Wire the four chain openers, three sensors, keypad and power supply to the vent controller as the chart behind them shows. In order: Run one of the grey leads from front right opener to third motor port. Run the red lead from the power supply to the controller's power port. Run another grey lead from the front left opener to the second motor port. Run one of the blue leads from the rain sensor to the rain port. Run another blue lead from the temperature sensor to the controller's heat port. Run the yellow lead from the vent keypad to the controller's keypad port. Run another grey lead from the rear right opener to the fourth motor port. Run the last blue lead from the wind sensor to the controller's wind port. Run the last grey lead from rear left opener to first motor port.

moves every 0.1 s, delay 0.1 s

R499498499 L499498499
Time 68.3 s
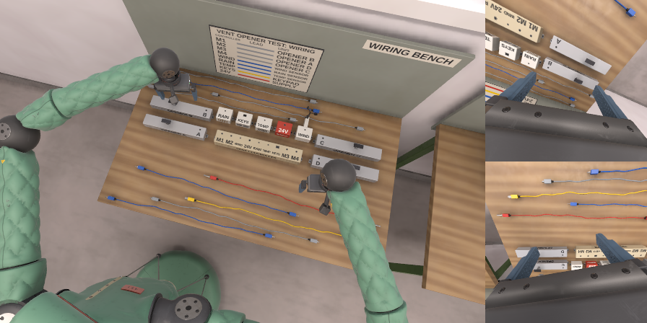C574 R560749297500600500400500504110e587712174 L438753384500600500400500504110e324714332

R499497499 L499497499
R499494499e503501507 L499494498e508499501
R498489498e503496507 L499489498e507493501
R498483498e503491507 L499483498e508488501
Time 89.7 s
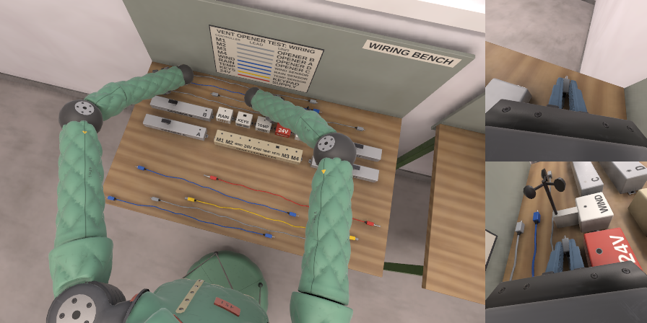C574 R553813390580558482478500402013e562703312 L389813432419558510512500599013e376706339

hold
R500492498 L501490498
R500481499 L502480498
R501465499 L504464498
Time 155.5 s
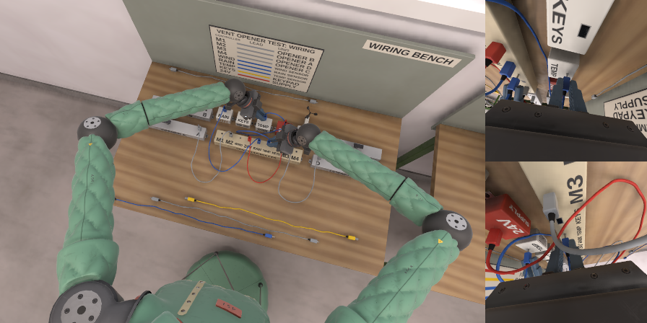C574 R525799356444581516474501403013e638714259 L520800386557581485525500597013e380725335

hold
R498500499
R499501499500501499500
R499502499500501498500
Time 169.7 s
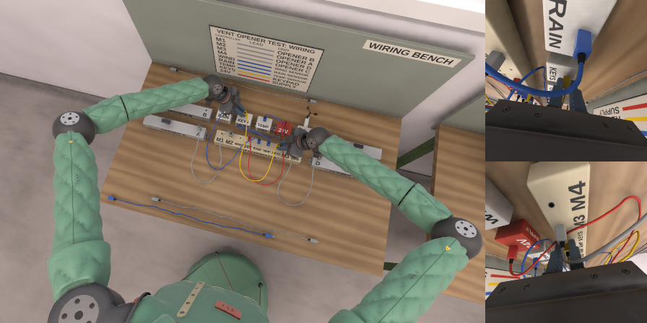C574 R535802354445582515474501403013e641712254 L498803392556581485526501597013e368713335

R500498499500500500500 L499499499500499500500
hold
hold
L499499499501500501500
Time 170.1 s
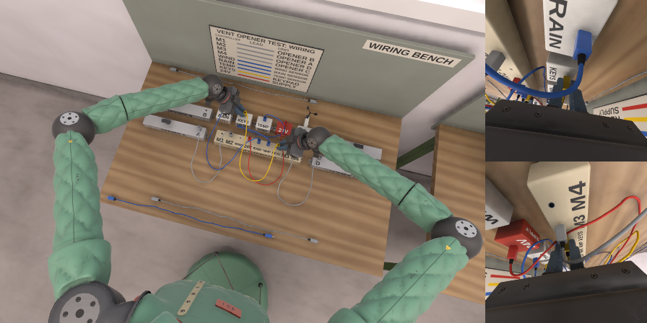C574 R535802354444582515475500403013e642712254 L498803392556581484525501597013e367714334

hold
R500498499500500500512 L499499499500500500512
hold
hold
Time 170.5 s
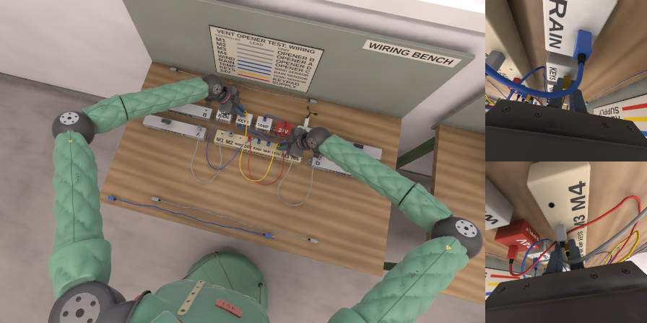C574 R535802354444582515474500403019e642712254 L498803392557581484525501597013e367714334

hold
R499497499 L499497499
R502493498 L496492500
R506488496 L491485501
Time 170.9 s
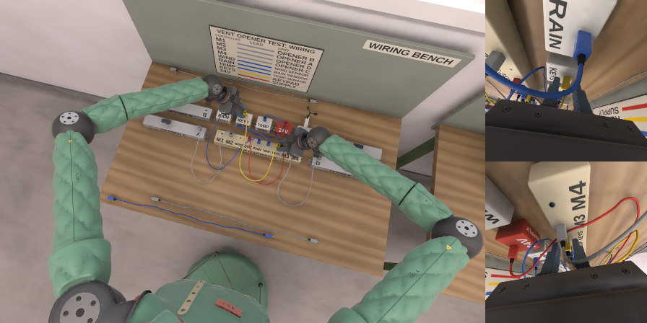C574 R535801354444582515475500403025e642711254 L498802392556581485525501597025e367714334

R511480494500500499500e504491497 L485476498501500501500e493488500
R513474491499500498500e506485496 L480468494501500502500e487480499
R512470486498500494500 L478463488502500506500
R509469480497500490500 L477465479502500510500
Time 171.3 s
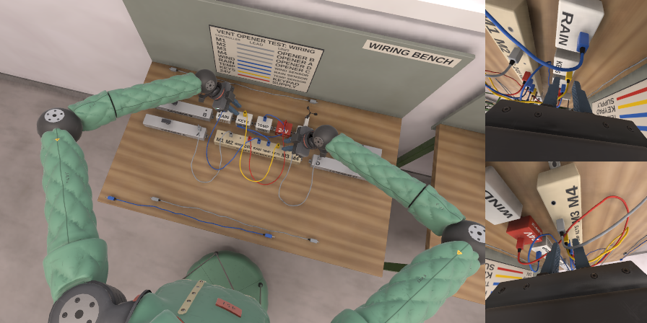C574 R540792351446583514474500403025e645706251 L491792391554583486525500597025e360707333

R506471476497500486500 L476471472503501514500
R505476473495499483500 L474478469504501517500e496466502
R505483469494499481500 L473486466505500519500e498466502
R506490464494500481500 L470494462505500520500e499474501
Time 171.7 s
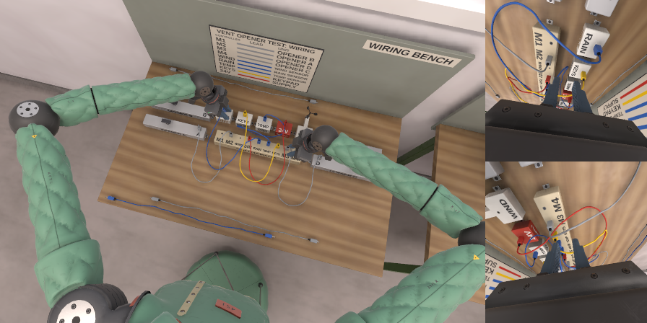C574 R543781341465593509475500403025e648694249 L481780379536593491525500597025e353691332

R506496460495500481500 L468500459505500520500e500479501
R506499459495500480500e493484514 L467501458505500520500e503482503
R506502458494500480500e493492514 L467502458504500520500e505485503
R505501459494500480500e489489519 L468501460504501520500
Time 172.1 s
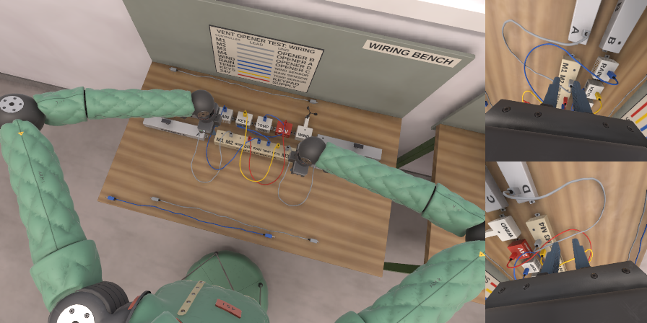C574 R546780324493600503475501403025e647685251 L467780362508600498525500597025e349680330

R505506458494500480500e487490522 L467506459505501521500
R506508459494500480500 L468509460505500521500
R506511461494500480500 L470511462505500520500
R506515462494500480500 L470515461505500520500e522502511
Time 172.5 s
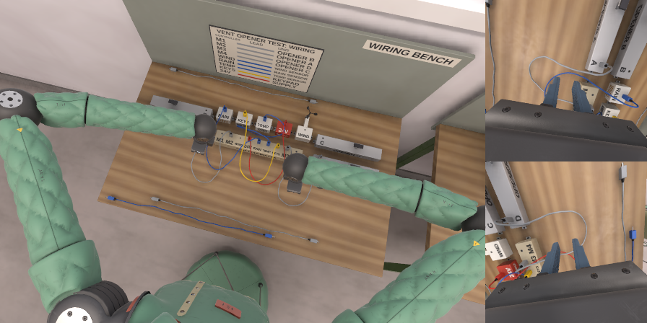C574 R549783307521598495475501403025e643681258 L454783345479598506525500597025e351674331

R505516462494500481500 L470516461505500520500e525505512
R505517462494500481500 L470516461505500520500e528507513
R505517462495500480500 L470516461504500520500e529511513
R504514464495500480500 L471514462504500520500e532514513
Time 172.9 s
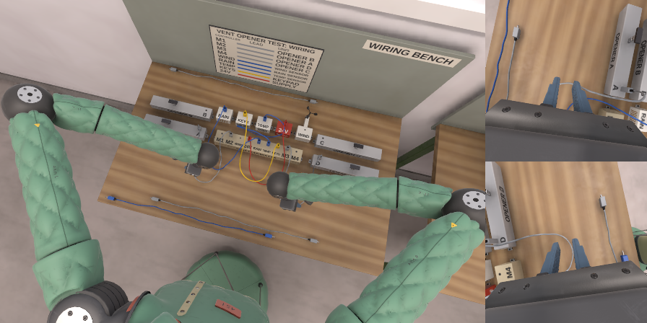C574 R552790292547587488475500403025e635684268 L441790329453587513525499597025e359676335

R504515462494500480500 L470515460505500520500e535519513
R504515463494500481500 L472514462505500519500
R504515463495500483500 L472514461505500518500
R504515463496500484500 L473515461504500517500
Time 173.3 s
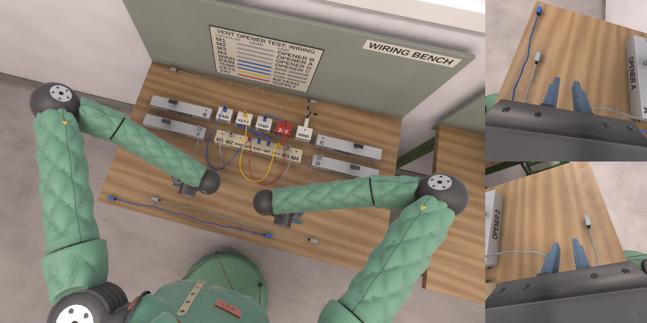C574 R554797276570569482475500403025e624692280 L429797313431570518526500597025e371682340

R503514466497500489500e482522512 L476513464503500512500
R502513470498500493500e489519506 L479512468502500508500
R501509479e495514501 L485508476
R500505488 L492505486
